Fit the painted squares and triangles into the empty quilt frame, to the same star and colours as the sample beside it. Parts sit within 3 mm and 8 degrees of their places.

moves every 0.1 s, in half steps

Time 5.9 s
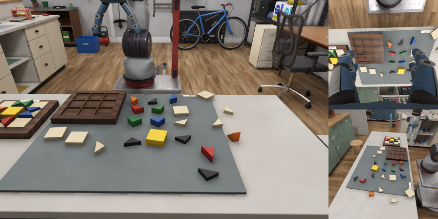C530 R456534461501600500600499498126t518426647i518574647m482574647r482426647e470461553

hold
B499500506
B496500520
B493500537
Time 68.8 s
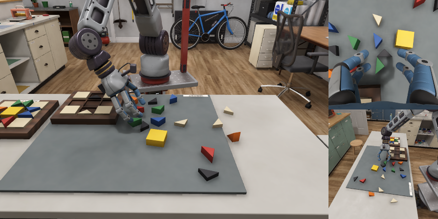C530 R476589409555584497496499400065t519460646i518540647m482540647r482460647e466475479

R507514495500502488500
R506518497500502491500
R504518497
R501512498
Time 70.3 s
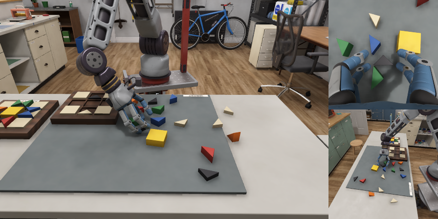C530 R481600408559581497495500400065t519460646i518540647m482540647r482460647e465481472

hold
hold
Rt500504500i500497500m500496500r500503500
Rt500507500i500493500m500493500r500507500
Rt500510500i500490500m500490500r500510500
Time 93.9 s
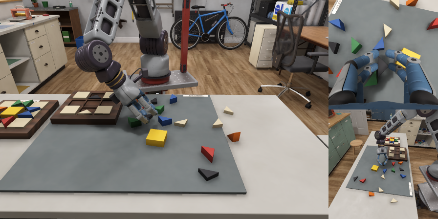C530 R486591407557581516528499404013t518484645i518513644m482520646r482480646e469482469

R465498460
R448514444
R444526444
R455530453500498500500
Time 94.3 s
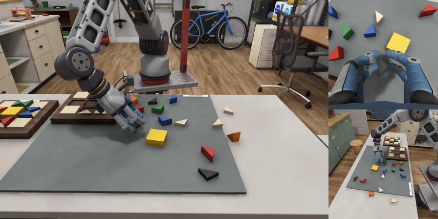C530 R476594396557581516528499404013t518484645i518513644m482520646r482480646e463490462

R472528471
R487522486
R496516495
R500516500
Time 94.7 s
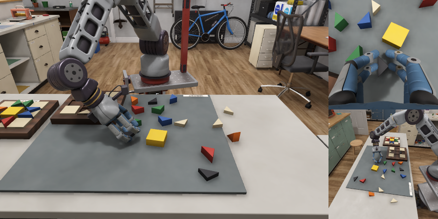C530 R473599393557581517529499404013t518484645i518513644m482520646r482480646e461496457

R502512501
R500508500m500493498
Rt500498500i500503501m500496499r500503499
Rt500493501i500509502m500502500r500498500
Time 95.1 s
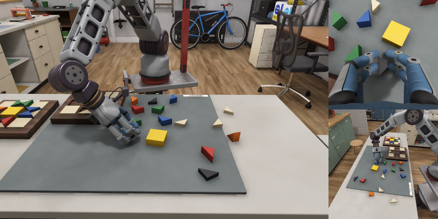C530 R473600393557581516529499404015t518483645i518514645m482520646r482480646e461496457

Rt500490501i500513502m500507500r500494500
Rr500493500
Rm500507501r500493501
Rm500506501r500494501
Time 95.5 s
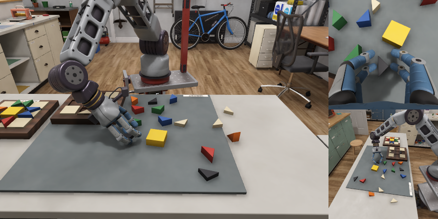C530 R473600393557581516529499404036t518474646i518526646m482525646r482475646e460496457

Rr500495501
Rm500505501r500495501
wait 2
R502492501498500504500m500503501r500497501
R502478501498500508500
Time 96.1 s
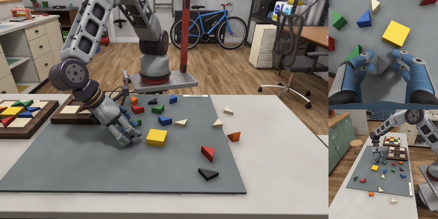C530 R473599393555582516529499404036t518474646i518526646m482530647r482471647e461495457

R499462502496500520500m500499500r500501500
R496458503491502534500t500501501i500499501m500498500
R495462504489502542500t500504500i500496500m500494499r500506499
R495476504488500546500t500505500i500495500m500491500r500509500
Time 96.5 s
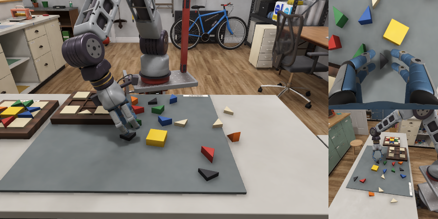C530 R471592394533594509528500404032t518476647i518524647m482526647r482474646e468485465

R495488504487500545500t500505500i500494500m500494500r500505500
R497496505488500543500t500505500i500495500m500495500r500505500
R498506504491502534500t500501500i500498500r500502500
R499512502492500523500t500504499i500493498m500492498r500508498
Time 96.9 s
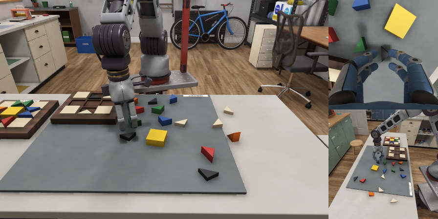C530 R470592394505600501527499404022t518481647i518519647m482520647r482479646e477478472

R497512501495500513500t500501500i500499500m500498500r500501500
R500508500499500506500t500501500i500498500m500499500r500501500
R500506500501500503500i500502501
hold
